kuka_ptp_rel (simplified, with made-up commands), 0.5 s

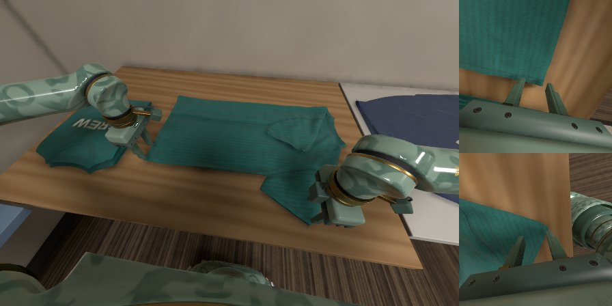R joints 96 52 -93 144 -134 107 147, 334 -182 48, 0 0 -100, -100 -1 0, 43. L joints 101 69 -96 119 -125 100 -70, 447 321 50, 0 0 -100, -100 -1 0, 43. Torso joints 224. Base. Head 9 54. Camera 189 11 447, 58 9 -81, 15 -99 0

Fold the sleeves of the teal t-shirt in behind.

R: PTP_REL {A1 -3.25, A2 -0.35, A3 -2.35, A4 -1.67, A5 -3.99, A6 -2.27, A7 0.29}
L: PTP_REL {A1 -3.40, A2 -1.71, A3 -0.62, A4 -2.66, A5 -0.91, A6 -3.91, A7 1.18}
